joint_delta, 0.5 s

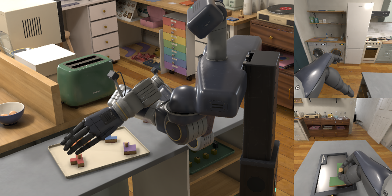R joints 20 18 8 101 -52 -101 110, 350 -528 62, 31 -46 -83, -82 -57 1, 5, tips 15 31 124, 16 58 126, 7 45 63, -10 43 56, -22 41 51. L joints -28 90 39 141 -70 -98 -15, 355 374 361, 68 1 -74, -23 -95 -22, 96, tips 15 12 123, 21 -106 124, 4 -106 125, -13 -107 122, -28 -104 102. Torso joints 599. Base. Camera -271 1467 1038, 32 -85 -41, -94 -33 -5

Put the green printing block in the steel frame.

R499497500500501502501495t501506499i501494498m500499504r500499503l500499503 L500499500500500500501500 B500500500
